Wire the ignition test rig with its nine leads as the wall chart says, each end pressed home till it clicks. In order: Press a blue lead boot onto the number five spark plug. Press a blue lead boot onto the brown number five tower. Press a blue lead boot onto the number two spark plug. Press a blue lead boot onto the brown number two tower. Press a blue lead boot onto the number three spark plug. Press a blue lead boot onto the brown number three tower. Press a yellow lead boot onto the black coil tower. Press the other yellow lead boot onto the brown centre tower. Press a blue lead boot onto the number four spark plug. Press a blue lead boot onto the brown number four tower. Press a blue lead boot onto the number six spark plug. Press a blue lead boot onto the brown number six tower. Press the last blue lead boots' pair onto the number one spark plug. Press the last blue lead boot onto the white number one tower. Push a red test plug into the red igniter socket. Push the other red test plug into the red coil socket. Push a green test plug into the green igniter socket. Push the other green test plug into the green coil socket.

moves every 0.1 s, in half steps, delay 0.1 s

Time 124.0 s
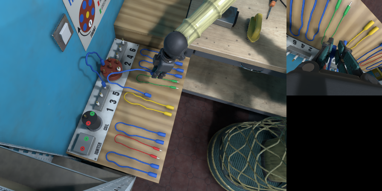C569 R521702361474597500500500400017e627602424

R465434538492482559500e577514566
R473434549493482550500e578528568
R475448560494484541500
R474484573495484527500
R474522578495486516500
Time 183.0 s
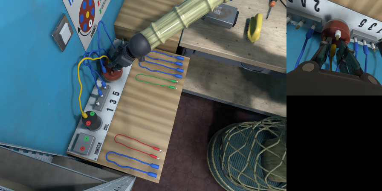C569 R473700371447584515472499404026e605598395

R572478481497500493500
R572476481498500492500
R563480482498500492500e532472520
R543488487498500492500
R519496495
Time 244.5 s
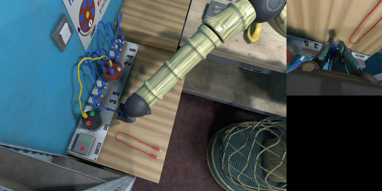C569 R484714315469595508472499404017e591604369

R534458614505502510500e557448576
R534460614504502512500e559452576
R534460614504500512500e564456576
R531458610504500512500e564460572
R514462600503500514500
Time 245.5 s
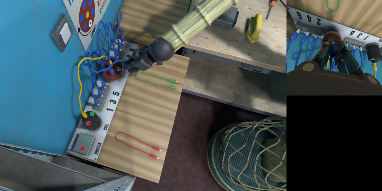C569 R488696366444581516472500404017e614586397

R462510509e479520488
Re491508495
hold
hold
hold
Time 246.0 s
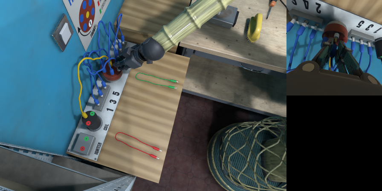C569 R479697369439577518472500404017e610589394

hold
hold
hold
hold
R501508498
R503516499497500501500
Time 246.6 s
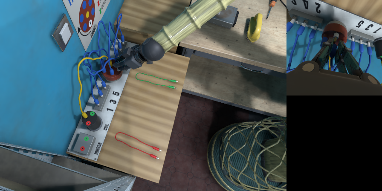C569 R479697369439577518472500404017e610589394

R503522499
R503524499
R501526498
R498528499
R498530499
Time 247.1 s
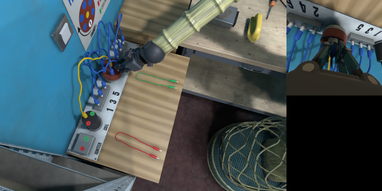C569 R480702369438577517471499404017e608591394

R500532500e489518503
R500530500499500497500e492518505
R498524499
R498512499
R498500499
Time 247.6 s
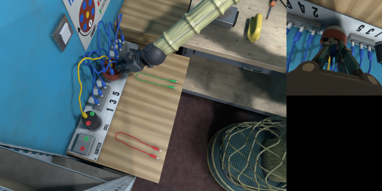C569 R480704369437576518471499404017e608592394

R498498499
R498496499
hold
hold
R498498499500500500510
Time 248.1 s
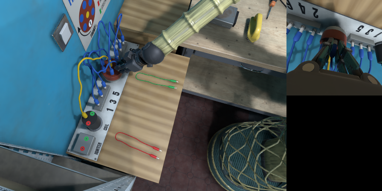C569 R480704369439577517471499404017e608592394

R498498499500500500509
hold
hold
R505498499
R514494497
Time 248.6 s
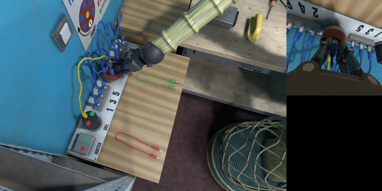C569 R479703369439577517471499404026e608592394

R529490492
R547484489e525472513
R563482485499500497500e534466518
R574478482498500492500e539462517
R572478481497500486500e537466516
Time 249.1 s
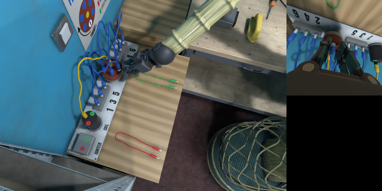C569 R491700366440578517471499404026e613586396

R563480482496500484500e533474515
R543488487e522484511
R520496494499500495500e509494505
hold
R498500499499500497500
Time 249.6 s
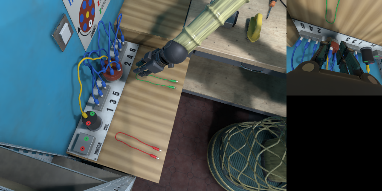C569 R503697363446583515471499404026e621580399

hold
hold
hold
R499500497
R501500494498500499500
R502502489496502500500
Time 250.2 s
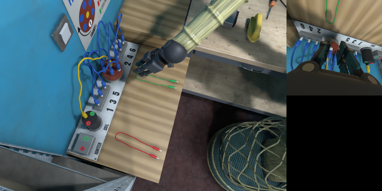C569 R502697363447584515471499404026e620580399

R502504485492502498500
R504506479490502497500e497502498
R504506474488504497500e497500493
R505506468485504498500e496502495
R507508462482506496500e494504499
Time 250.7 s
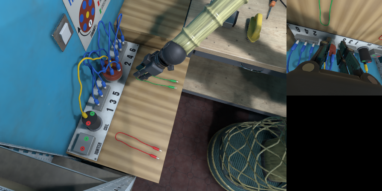C569 R503698358449586509469492405026e620581398

R506508459480506495500e492506498
R505508454478506494500e492508498
R505506449475508494500e492510498
R505504445474510493500e491510499
R504502439471510494500e491510499
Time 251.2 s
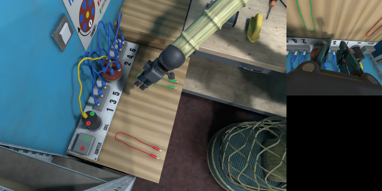C569 R504700346453588496463475411026e618582397

R503500437469512493500e491510499
R503496434466512494500e489512498
R500494430465514493500e488514500
R499492429465514493500e488514500
R497488428463516492500e488516500
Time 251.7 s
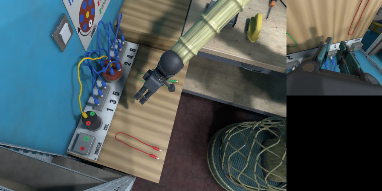C569 R504700329456586475451454426026e615584396

R495482427460518492500e488516500
R494478426460520492500e487516499
R490476428460522492500e487516499
R486474431459524491500e488518497
R483472436459526491500e487520499
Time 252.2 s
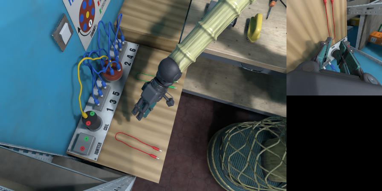C569 R502695310455577454437436456026e611588394

R480470441460526489500e487520499
R478468447460528489500e487520499
R476468450458530488500e487520499
R474470454459532487500
R473474460462532486500
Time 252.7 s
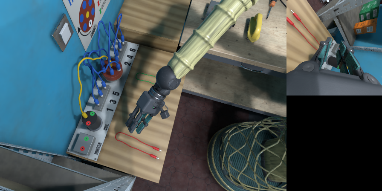C569 R496687294447561441425434500026e607592392

R471476466463534484500
R471478475464536483500
R473484479466536482500e486520496
R474488482468536480500
R475494487469536479500
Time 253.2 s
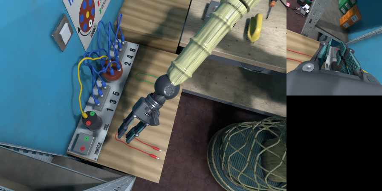C569 R488681286436549441424453544026e603596390

R479502492470536477500e486524496
R483504494472536476500e487526499
R486510496473536474500e486524496
R490516497476534474500e487520494
R495520497478534470500e487520494
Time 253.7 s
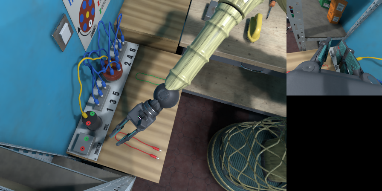C569 R482682284428548451438486577026e600601389

R500522496478532470500e487520494
R506528494481530470500e488518493
R510530495484528469500e488518493
R516530493484526469500e489516491
R520530491484524469500e491514492
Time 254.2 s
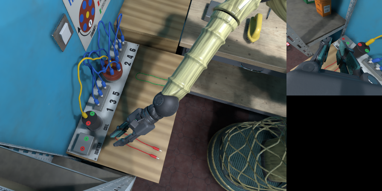C569 R483689284430560461463517592026e597606387

R523530488486524468500e491514492
R526528488487522467500e491514492
R529528487489520468500e492512493
R532526486490518470500
R533522485489516472500
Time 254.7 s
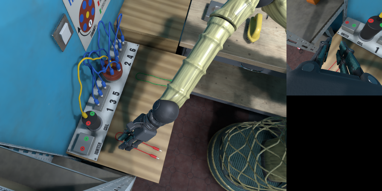C569 R490698280443575466494537593026e594611385

R533520485491514473500
R531518484492512474500
R532516482492510474500
R531514484494508475500e494510494
R528510484495508478500e496506495
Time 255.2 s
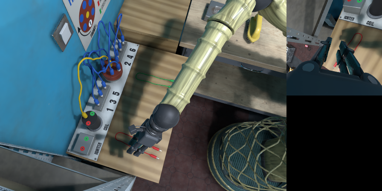C569 R498702276456583465513544589026e592614385

R527506483494506480500e496506495
R525506485494504482500
R521506489497504486500
R517504492497504489500
R514504492496504491500
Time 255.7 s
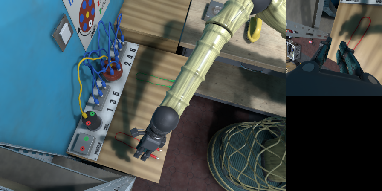C569 R504704272469587463526546585026e591615383

R510502495498502492500
R508502495499500495500
hold
hold
R500498500
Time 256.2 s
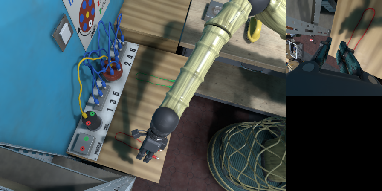C569 R507705271473588461530546584026e591617384

hold
hold
R507510500510500495522
R515526502523500488500
R522544502537502481500
R528554503548502475500
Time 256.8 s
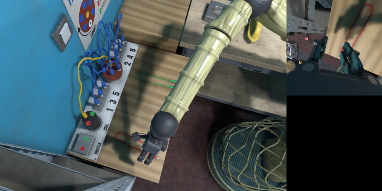C569 R509709271479593471533534588048e590616379

R528552503546502474500
R523540505539502479500
R514522504523502488500
R506508501
R502502501503500499500
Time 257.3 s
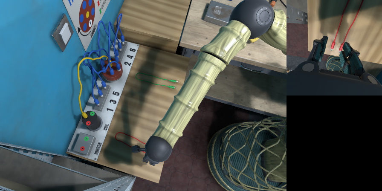C569 R514719272496600501537500593048e584614359

hold
hold
R500500500
hold
hold
R498512499500502500476
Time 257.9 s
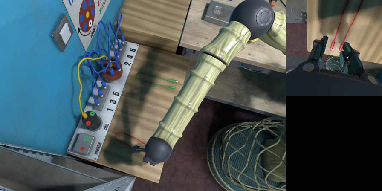C569 R514719272496600502537500593048e584614358

R497526501498504499500
R497544501499506497500
R496554502499508497500
R496548500
R498532499
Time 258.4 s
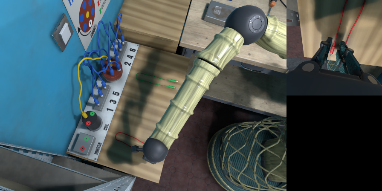C569 R513729272498600501542500591024e582620357

R501516498
hold
hold
R500500500
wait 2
R502500501500502500476
hold
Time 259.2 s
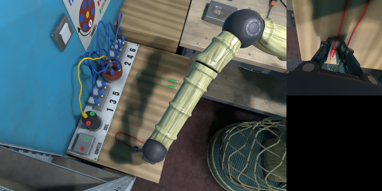C569 R513732272498600501542500591024e581622356

hold
hold
hold
hold
R498486499
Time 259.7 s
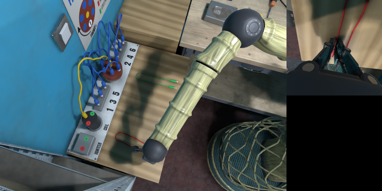C569 R513732272498600501542500591011e581622356

R497462501502498501500
R485440502506496513500
R466428505514494534500
R451426508522490553500
R444428508523488563500
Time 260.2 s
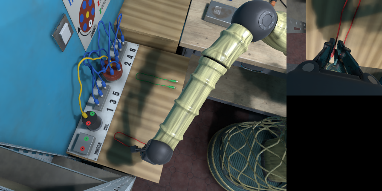C569 R508719274481598508539500592011e584612354

R443430510522488567500
R444432511522488567500
R446436512521488569500
R449440511520488571500
R449448507517486569500
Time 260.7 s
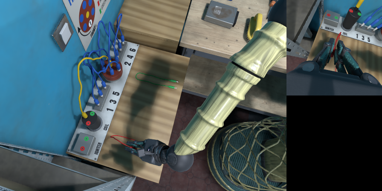C569 R493701277428566522529500596011e593589337

R444462499514486565500
R433484487512488561500e476550448
R423508472508488556500e454590465
R419526465506486548500e441620492
R414534471505488538500e441634516
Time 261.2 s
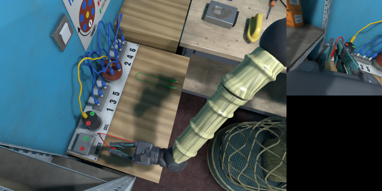C569 R475695274403517517518500598011e590596325

R414536488502492527500e455622512
R414536504501494517500e471596498
R417536513
R420534519
R428532522
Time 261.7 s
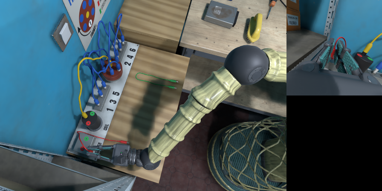C569 R452704274401500512512500599011e579625325

R442530519
R462524512
R482512506
hold
R500500500
